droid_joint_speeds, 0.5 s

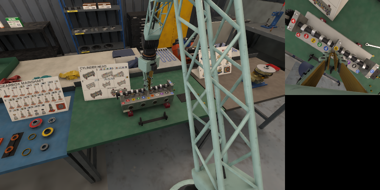R joints 4 37 108 0 35 150, 761 -56 1014, 0 0 -100, 43 -90 0, 12. Torso joints 186. Base. Head -16 43. Camera 60 187 1621, 70 -20 -68, -27 -96 0

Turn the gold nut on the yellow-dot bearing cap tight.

[0.00, 0.00, 0.00, 0.00, 0.00, 0.05, 0.85, 0.000, 0.000, 0.000, 0.000, 0.00, 0.00]
